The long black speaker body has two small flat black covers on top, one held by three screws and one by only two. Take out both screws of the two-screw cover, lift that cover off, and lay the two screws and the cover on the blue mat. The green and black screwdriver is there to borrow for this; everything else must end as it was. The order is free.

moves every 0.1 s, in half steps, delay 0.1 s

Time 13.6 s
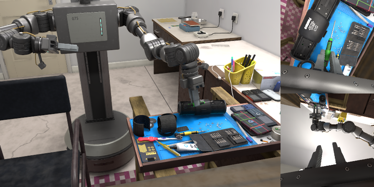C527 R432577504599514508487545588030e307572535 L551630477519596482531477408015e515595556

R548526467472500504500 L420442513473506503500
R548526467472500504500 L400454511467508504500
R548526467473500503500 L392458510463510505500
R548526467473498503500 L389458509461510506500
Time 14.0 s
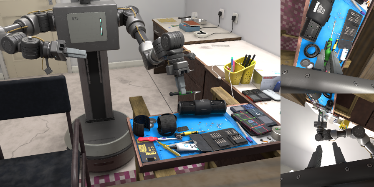C527 R441582497598518505485561578030e317571530 L536619479517592464527460412015e512609561

R548526467472498504500 L389458509461510506500e457558522
R547526465472500504500 L389458509461510506500e459550521
R545526466473500503500 L388456510460510504500e456548521
R546526468475500502500 L388456510460510504500e454546520
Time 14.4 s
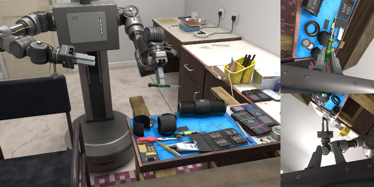C527 R451587490598521503483574565030e328571527 L514610481511579440523439424015e504622565

R547522473476500503500 L388454510460510504500
R545520478481500503500 L393456511463510505500
R543516482485500502500 L403458512465510505500
R536514489491500501500 L424466508473508503500
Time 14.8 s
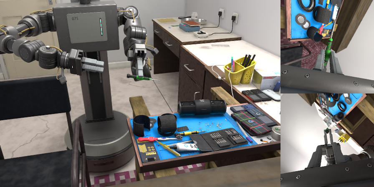C527 R460591485597522500481583553030e338571524 L493602483505561421520422441015e496630569

R529510493 L448478505482506502500
R519506497 L475488502491502501500
R514502500 L489496502
hold
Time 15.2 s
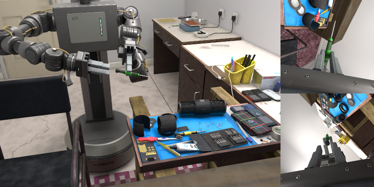C527 R465593484597523500481584551030e345572524 L484598484501552414519416449015e492633571

hold
hold
R507502500
R519504500
R534508502
